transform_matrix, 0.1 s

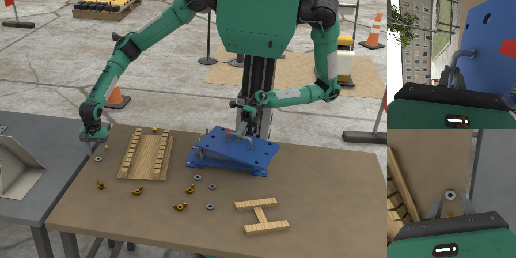R 518 -566 889, 1 0 -100, 34 -94 0, 46. L 408 28 1046, 94 -15 -30, -29 6 -95, 14. Base. Camera 1679 280 1879, -80 -28 -53, -34 94 1
right matrix: 0.941 0.337 0.005 0.518 0.337 -0.941 0.003 -0.566 0.006 -0.001 -1.000 0.889; gripper: 0.046
left matrix: -0.161 -0.292 0.943 0.408 -0.987 0.059 -0.150 0.028 -0.012 -0.955 -0.298 1.046; gripper: 0.014
base: 0.000 0.000 0.000

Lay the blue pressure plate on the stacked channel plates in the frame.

right matrix: 0.941 0.338 0.006 0.517 0.338 -0.941 0.002 -0.566 0.006 0.000 -1.000 0.890
left matrix: -0.004 -0.276 0.961 0.364 -1.000 0.000 -0.004 -0.004 0.002 -0.961 -0.276 1.055; gripper: 0.000
